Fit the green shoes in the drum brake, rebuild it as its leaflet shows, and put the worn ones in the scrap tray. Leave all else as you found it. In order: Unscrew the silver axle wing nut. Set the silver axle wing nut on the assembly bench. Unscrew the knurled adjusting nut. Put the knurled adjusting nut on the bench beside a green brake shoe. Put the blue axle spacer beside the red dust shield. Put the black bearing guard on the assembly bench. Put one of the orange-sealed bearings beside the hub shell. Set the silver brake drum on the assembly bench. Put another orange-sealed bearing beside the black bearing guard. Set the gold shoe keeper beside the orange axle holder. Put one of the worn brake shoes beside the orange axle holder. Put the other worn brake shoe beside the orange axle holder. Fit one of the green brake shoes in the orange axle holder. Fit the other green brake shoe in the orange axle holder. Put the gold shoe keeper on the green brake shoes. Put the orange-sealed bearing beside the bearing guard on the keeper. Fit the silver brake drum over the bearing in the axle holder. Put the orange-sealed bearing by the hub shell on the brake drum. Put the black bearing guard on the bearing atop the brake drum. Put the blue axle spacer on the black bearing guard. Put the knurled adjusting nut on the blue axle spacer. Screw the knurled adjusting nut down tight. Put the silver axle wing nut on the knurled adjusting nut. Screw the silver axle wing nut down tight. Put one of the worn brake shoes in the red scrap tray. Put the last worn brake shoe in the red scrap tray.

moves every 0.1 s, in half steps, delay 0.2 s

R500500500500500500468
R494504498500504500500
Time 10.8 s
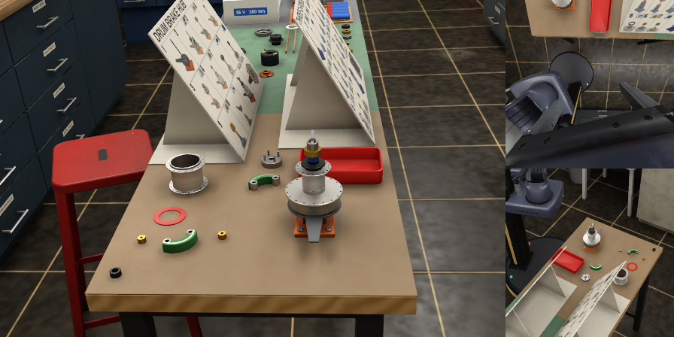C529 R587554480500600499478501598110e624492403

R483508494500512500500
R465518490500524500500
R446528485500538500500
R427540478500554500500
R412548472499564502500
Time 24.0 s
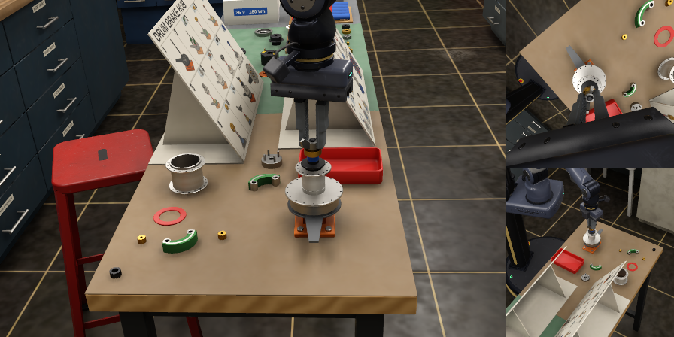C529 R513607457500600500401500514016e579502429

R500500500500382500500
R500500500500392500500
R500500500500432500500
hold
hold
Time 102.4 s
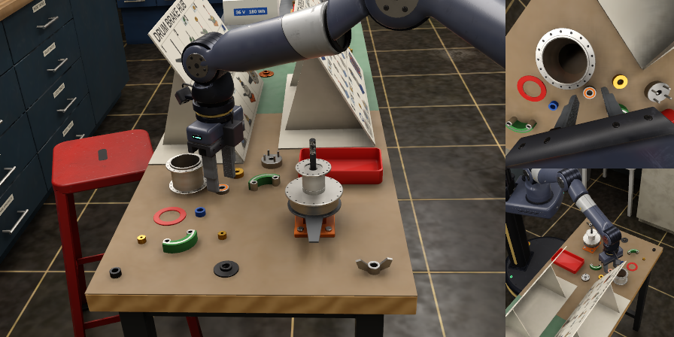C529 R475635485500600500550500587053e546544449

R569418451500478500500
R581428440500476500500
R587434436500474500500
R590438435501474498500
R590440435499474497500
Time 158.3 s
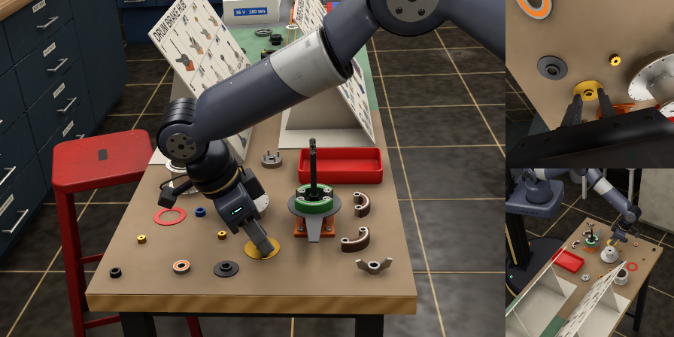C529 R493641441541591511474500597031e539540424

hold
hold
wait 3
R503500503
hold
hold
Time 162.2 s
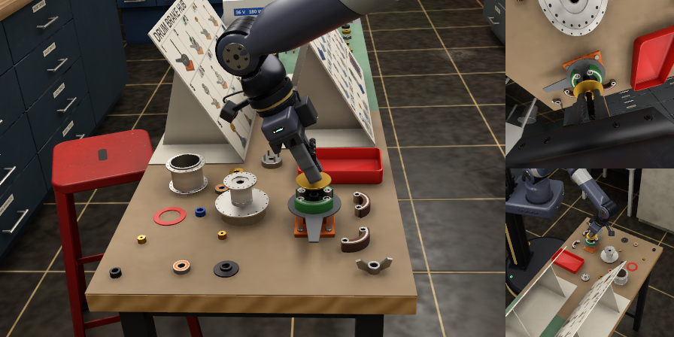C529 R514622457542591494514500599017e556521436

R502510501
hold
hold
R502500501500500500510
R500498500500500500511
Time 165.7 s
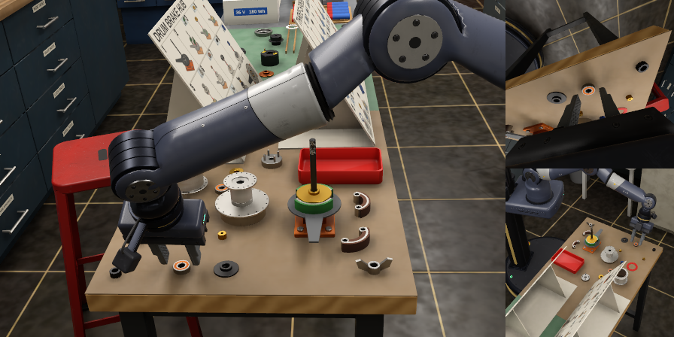C529 R462640431506591542401500514038e534549409

hold
R502498501500500500462
hold
hold
hold
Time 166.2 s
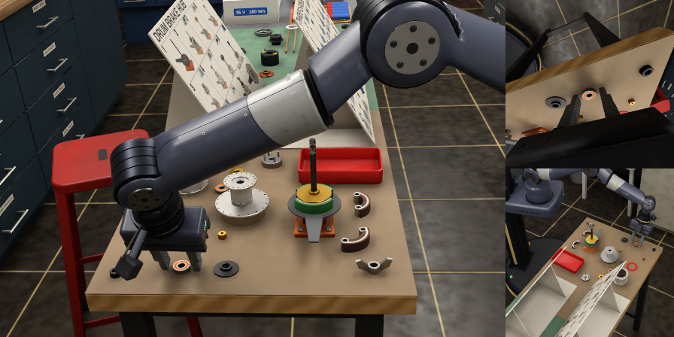C529 R462641432506591542401500514033e534549409

hold
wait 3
R502486501
R502470501
R508448503
R516428508500504500500
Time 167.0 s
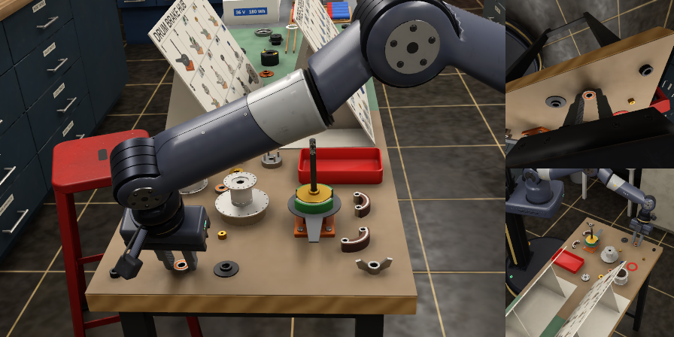C529 R461639432506591542401500514024e535548410

R541418521500530500500
R567422533500558500500
R585434542498572499500
R594444545498580499500
R597448548500582500500
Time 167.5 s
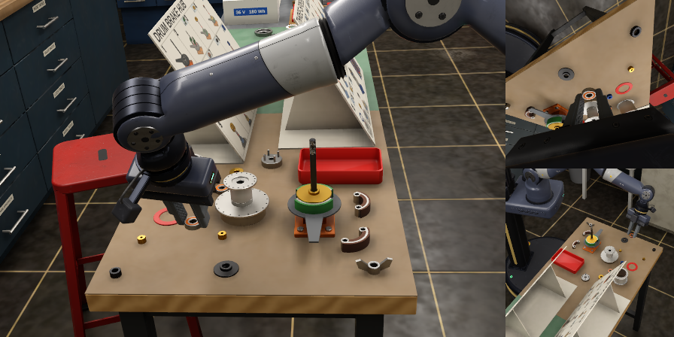C529 R470622436514591540406499535024e541536412

R599448549501584498500
R598450546499582497500
R597450544498582499500
R586454540498574499500
R576460536498566499500
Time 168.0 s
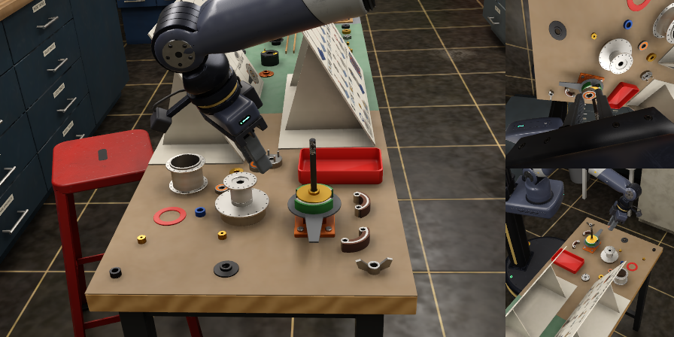C529 R498606449539591515464500593024e555519426

R558474528500552500500
R541490517501536498500
R521508508501518498500
R509520505500506500500
R502514501
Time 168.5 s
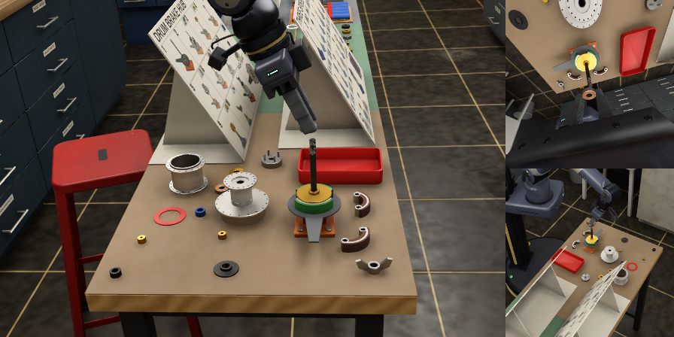C529 R514599457542591495512500599024e563513433

hold
hold
hold
R502506501
R503510499
R503514499
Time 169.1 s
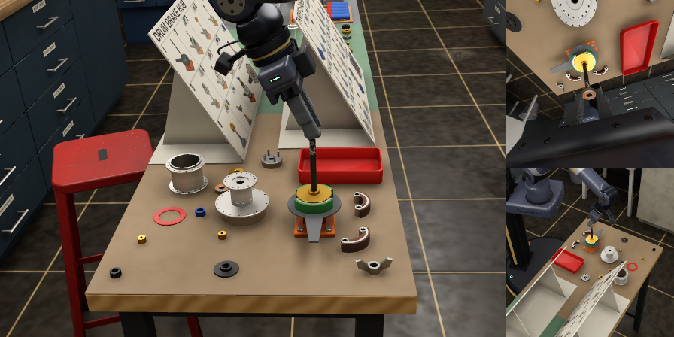C529 R514602457542591495513500599024e563514433

R500518500
R500532500
R502544501
R503552499
R503554499
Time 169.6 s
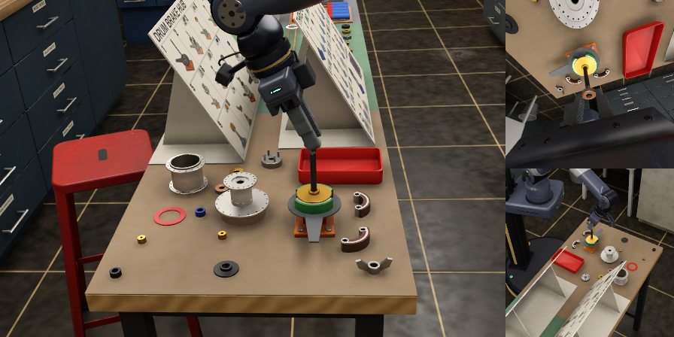C529 R514608457542591495513500599024e560516434

R502552501
R502550501
R500538500
R501524498
R502514501
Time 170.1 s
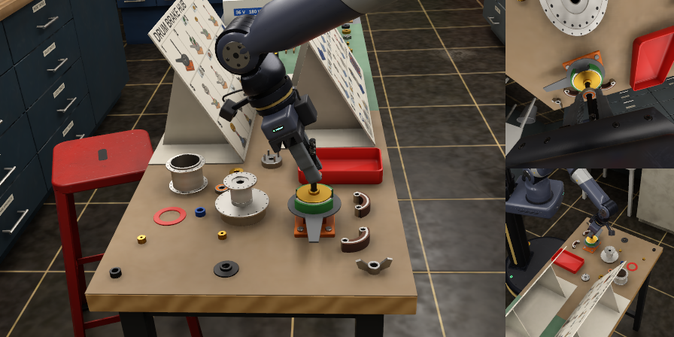C529 R514622457542591495513500599024e556521436

R502508501
R502504501
hold
hold
R503500499500500500510
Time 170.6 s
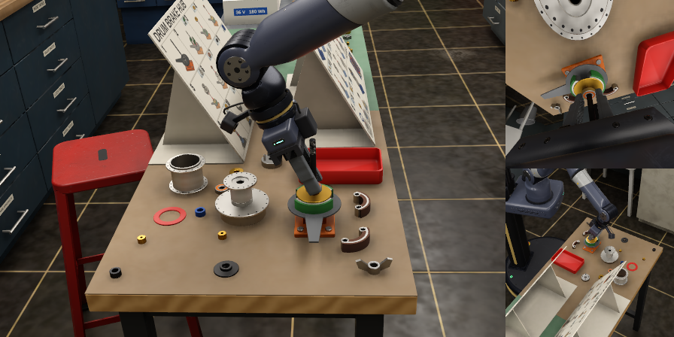C529 R514626457542591495513500599024e555522436

R503498499500500500511
hold
R500496500
R502488501
R502476501500500500534
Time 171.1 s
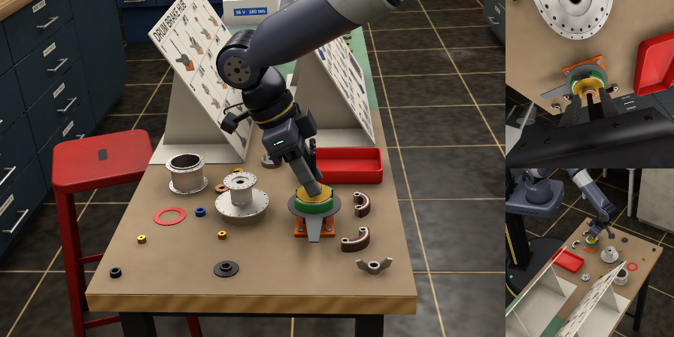C529 R514626457542591494513500599035e555522436

R497462501499500502500
R490458503501500504500
R471472511502500513500
R447494517503500522500
R423506525505500534500
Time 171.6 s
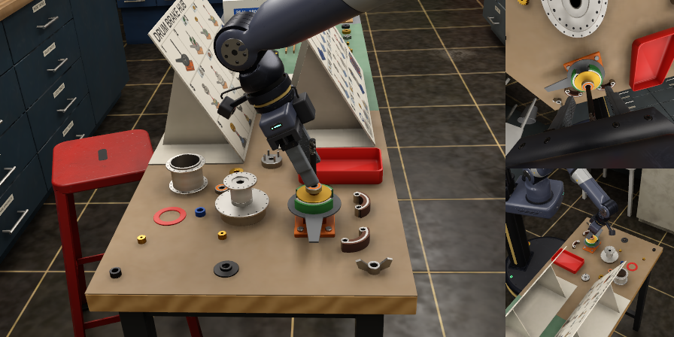C529 R512618457539592495513500599067e558519435

R406510530505500540500
R411508529505500538500
R423506525505500532500
R444504518504500525500
R471502511501500515500
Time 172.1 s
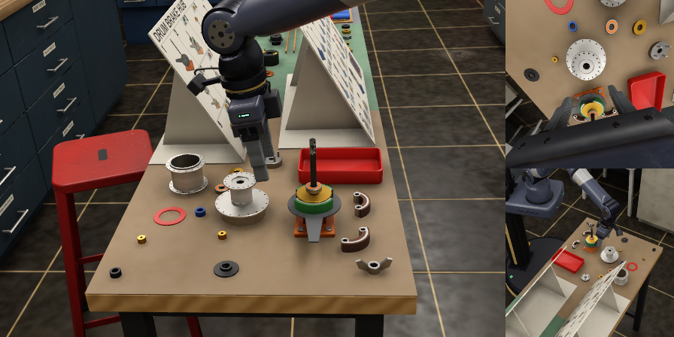C529 R492619464513599498513500599069e556522437

R488500504501500509500
hold
hold
hold
R500508500
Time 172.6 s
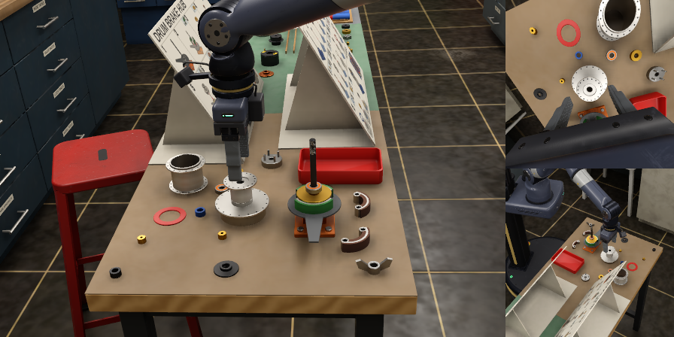C529 R484620466500600500513500599069e555523438

R500520500
R503530499
R503534499
R500526500
R500512500
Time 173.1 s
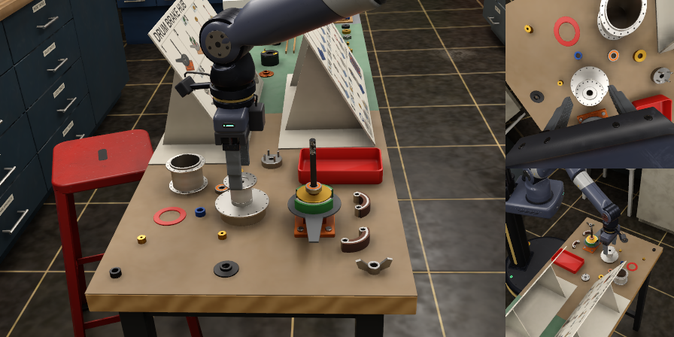C529 R484627466500600500513500599069e553526439

R502504501500500500500
hold
hold
R503498499500500500460
R503498499500500500460
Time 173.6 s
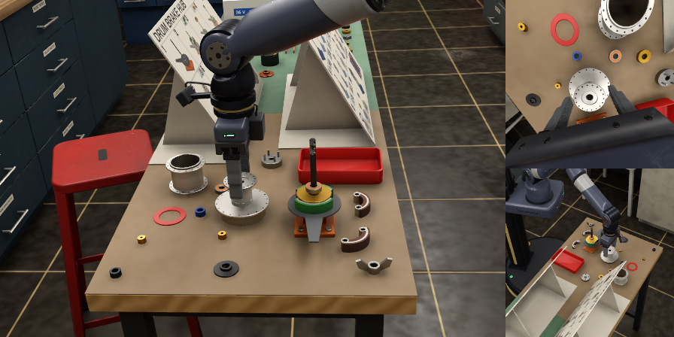C529 R484629467500600500513500599069e552527439

R503498499500500500460
R502500501500500500460
R500500500500500500490
R500500500500500500490
R502500501500500500490
hold
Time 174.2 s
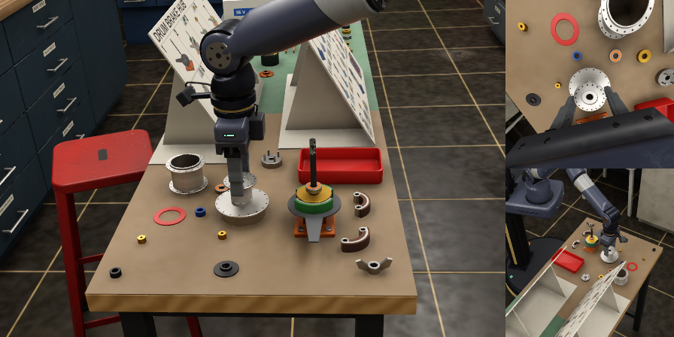C529 R484628466500600500513500599055e552527439

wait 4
R503484499
R503466499
R501432498
R503402499
R510382497
R518378496
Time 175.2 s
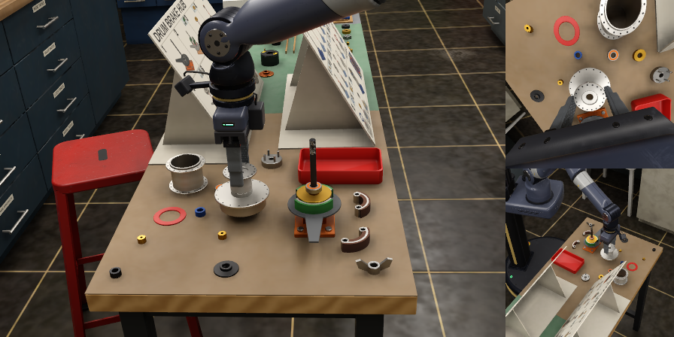C529 R484618466500600500513500599055e556522437

R538382488
R563396478
R589424471
R605454468
R596482471
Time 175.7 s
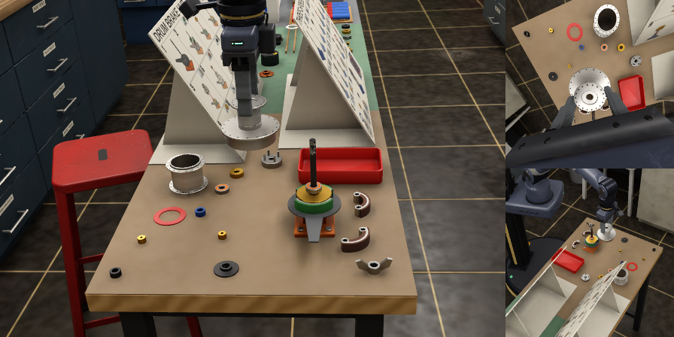C529 R494588463500600500513500599055e574506431

R575502476
R541520487
R514526497
R503518499
hold
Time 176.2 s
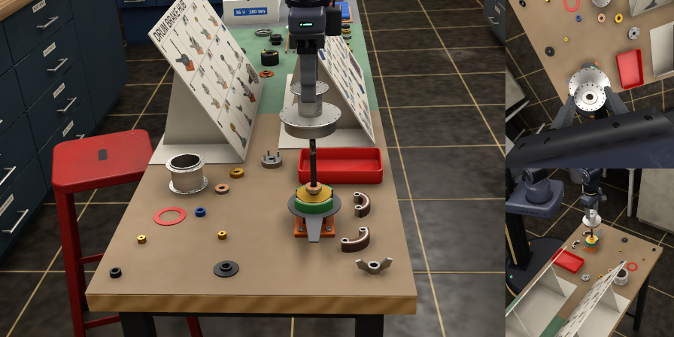C529 R513587457500600500513500599055e587498426

hold
hold
R502504501
R502510501
R502518501
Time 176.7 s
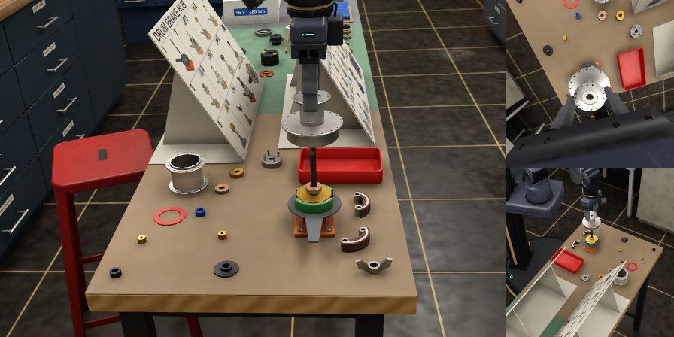C529 R513590457500600500513500599055e586499426

R500524500
R500538500
R500554500
R502560501
R502560501
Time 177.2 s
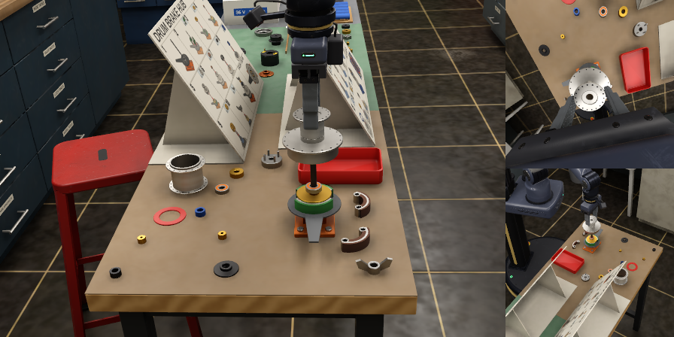C529 R513600457500600500513500599055e582501428

R500558500
R501558498
R503546499
R502532501
R502518501
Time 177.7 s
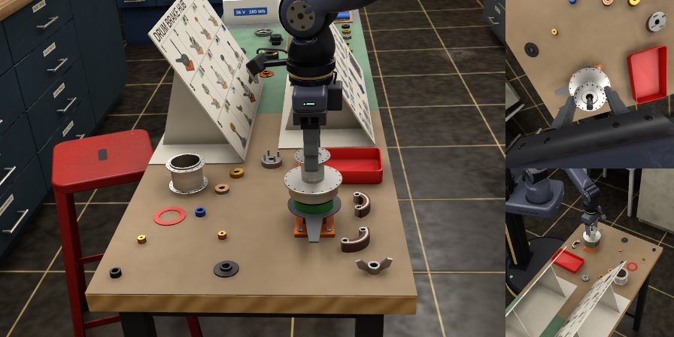C529 R513616457500600500513500599055e575505431

R502510501
hold
hold
R500502500500500500510
R500500500500500500513
hold
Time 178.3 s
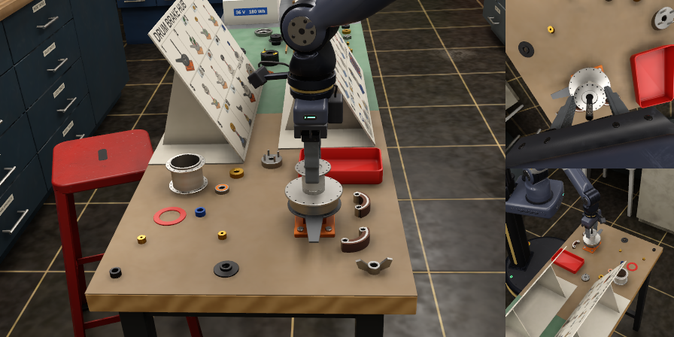C529 R513619457500600500514500599055e574506431

R503498499
hold
R502496501
R502486501
R502470501
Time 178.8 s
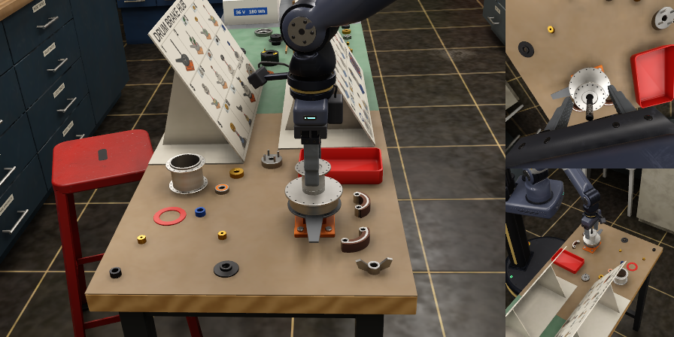C529 R513619457500600500514500599068e574506431

R501444498
R501424498500500500470
R499428502
R493450508500502500500
R476486519500508500500
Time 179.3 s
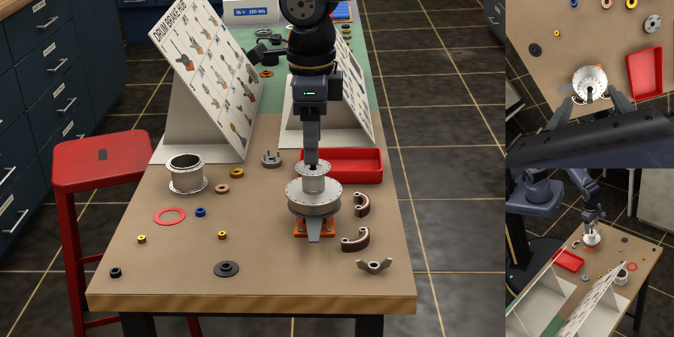C529 R513605457500600500513500599060e581501429

R457518531500514500500
R439540546500518500500
R424552556500522500500
R416558561500524500500
R415558563500524500500
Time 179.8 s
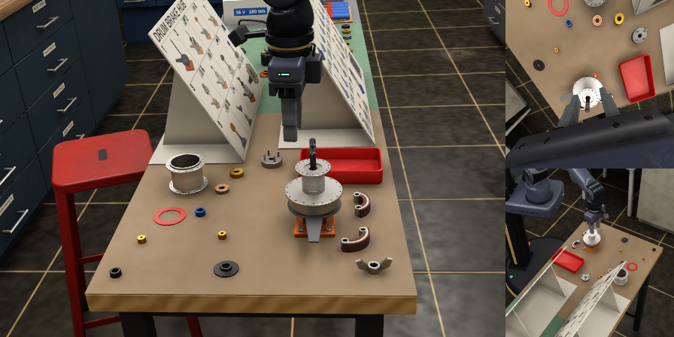C529 R504606464500600500523500597038e573507433

R415558565501524503500
R418560562501524503500
R435564549501520503500
R455566535501514503500
R476550519
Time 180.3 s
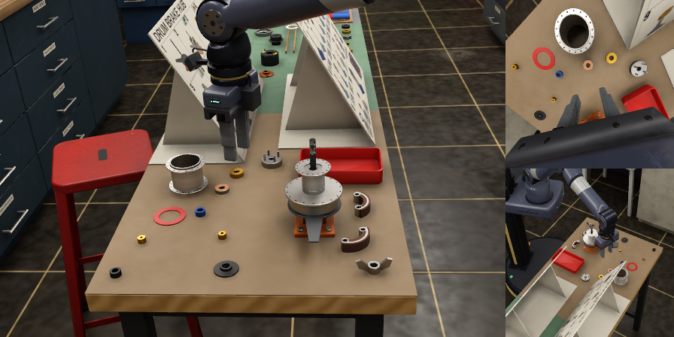C529 R479624482501600500546500589038e549537448

R492534505500502500500
R498516499
hold
hold
hold
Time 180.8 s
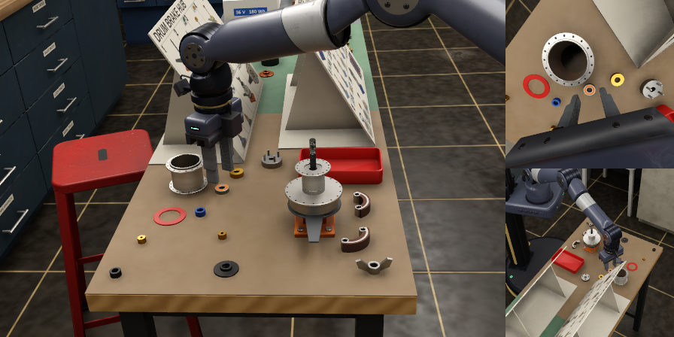C529 R474635486501600500550500586038e545546450

hold
R503506499
R503516499
R502524501
R502528501501500503500
R502520501
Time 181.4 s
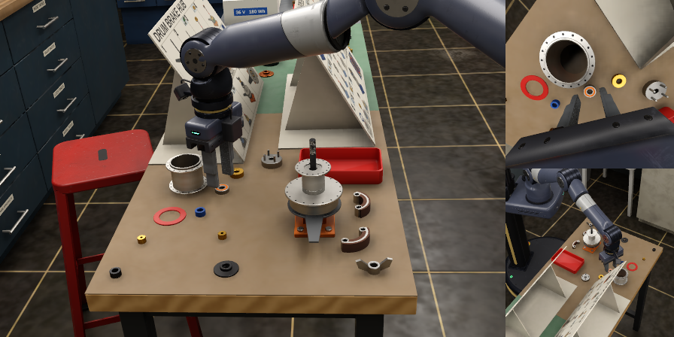C529 R474638486500600500550500586038e544547450

R503510499
hold
R501500498
R501498498500500500462
hold
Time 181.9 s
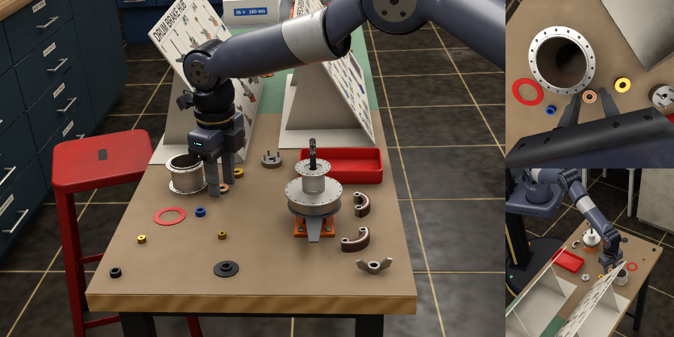C529 R474642486499600500550500586038e544548450

hold
R502498501
hold
hold
hold
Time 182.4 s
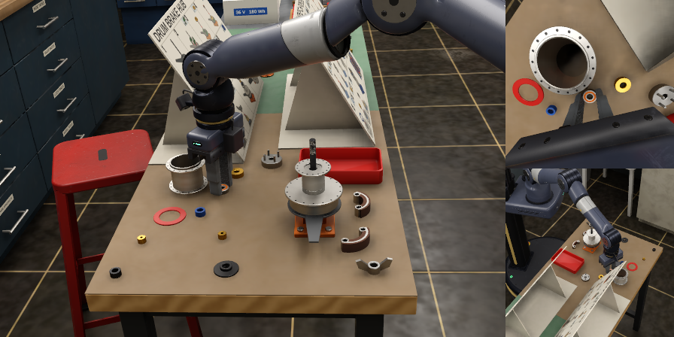C529 R474642486500600500550500586024e544548451

R503486499
R503468497
R508442495
R517422489500498500500
R537414473500490500500
R558416457500482500500
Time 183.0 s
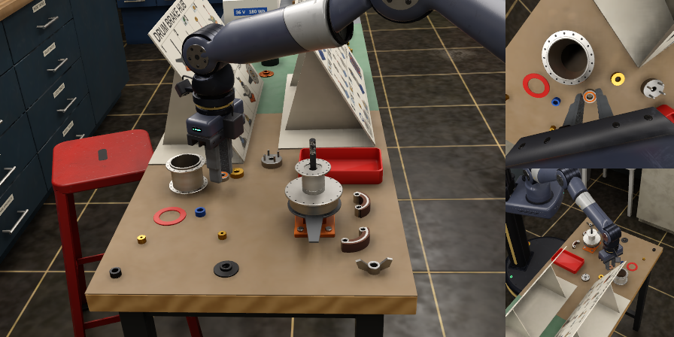C529 R475630485499600500550500587024e547541449

R575424446501478498500
R583436441501478498500
R586440438498476499500
R584440439498476499500
R579442441499478497500
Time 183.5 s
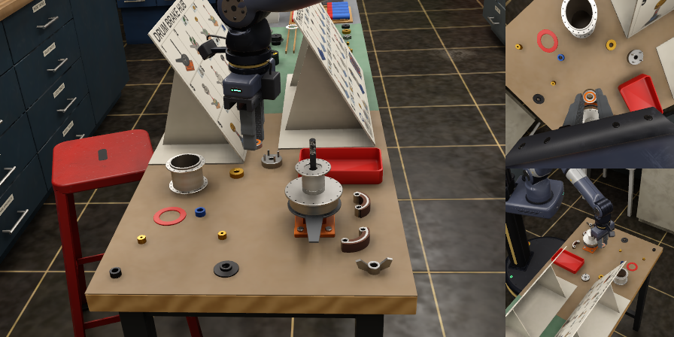C529 R495611470499600500531500595024e565514438

R573450446501478498500
R557466459501482498500
R540484472499488497500
R521506484
R508518495500498500500
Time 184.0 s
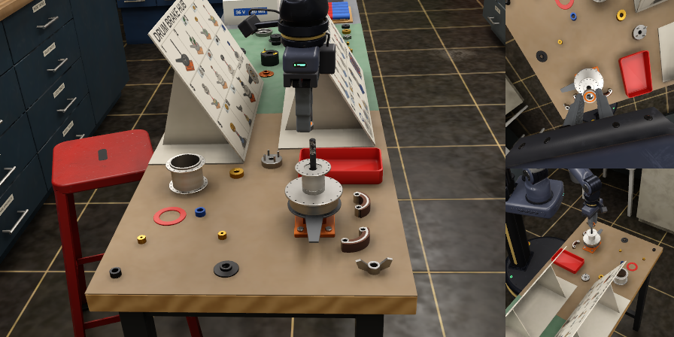C529 R512599458500600500514500599024e582501428

R503514499
R502504501
hold
hold
hold
hold
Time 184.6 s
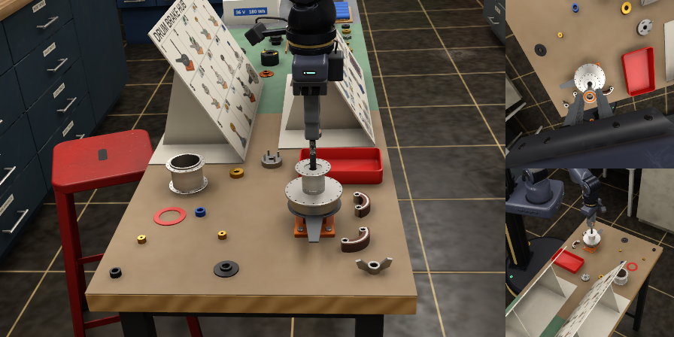C529 R513602457500600500513500599024e582501428

R498500499
hold
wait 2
R502504501
R502512501
R502518501
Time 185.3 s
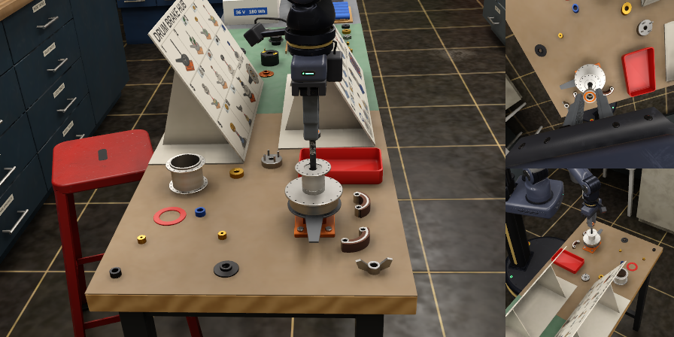C529 R513603457500600500513500599024e581501428

R502524501
R502536501
R500548500
R500544500
R500530500
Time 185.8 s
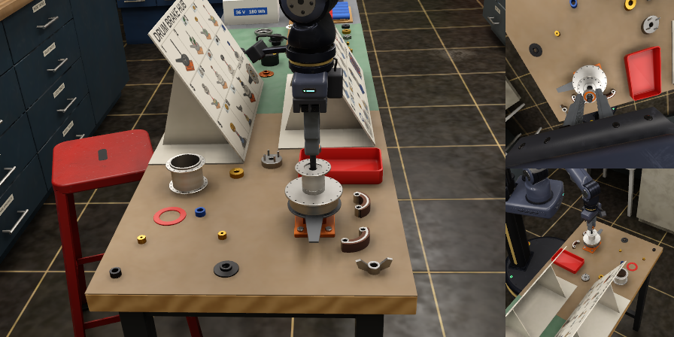C529 R513612457500600500513500599024e577503430

R500518500
R500510500
R500504500
hold
hold
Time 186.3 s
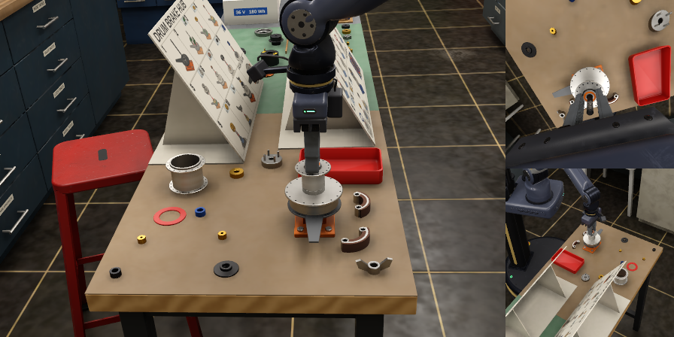C529 R513616457500600500513500599024e575505431

R500502500500500500510
R500500500500500500511
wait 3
R502496501
R502486501
R503472499
